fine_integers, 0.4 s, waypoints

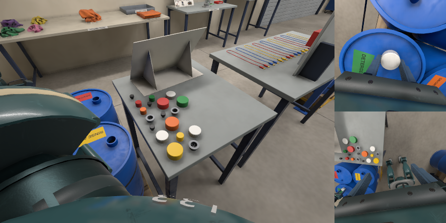R 414 45 478, 0 0 -100, 0 -100 0, 110. L 42 802 32, -1 -1 -100, -22 -97 1, 49. Base. Head 40 44. Camera 92 52 499, 55 46 -69, 64 -77 0
41350,4501,47790,-31402,0,-8,11000,4233,80176,3169,31099,-3500,-95,4897,0,0,0,6977,7675

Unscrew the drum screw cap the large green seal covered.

41379,4590,47777,-31410,1,-1,11000,4384,80368,3195,29791,9916,-60,3935,-2,6,2,6972,7671
